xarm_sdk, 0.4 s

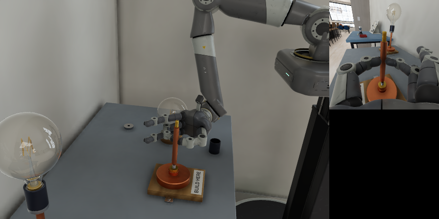R 525 267 164, 50 86 0, 86 -50 1, 8, tips 0 -19 158, 30 95 176, 0 13 160, -30 95 176. Base. Camera 542 1070 656, 2 -90 -44, -100 -4 4
arm.set_servo_cartesian([525.1, 266.7, 163.6, 106.5, -89.4, 133.3])
arm.set_gripper_position(46)
arm.move_thumb(0.0, -19.0, 158.1)
arm.move_index(30.3, 95.2, 176.3)
arm.move_middle(0.0, 12.6, 160.3)
arm.move_ring(-30.3, 94.6, 176.1)
base.move(0.0, 0.0, 0.0)

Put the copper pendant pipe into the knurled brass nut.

arm.set_servo_cartesian([525.0, 263.8, 158.3, 3.8, -89.3, 236.1])
arm.set_gripper_position(0)
arm.move_thumb(0.0, -12.0, 154.5)
arm.move_index(30.3, 95.2, 176.4)
arm.move_middle(0.0, 0.6, 153.4)
arm.move_ring(-30.3, 95.2, 175.9)
base.move(0.1, 0.0, 0.0)
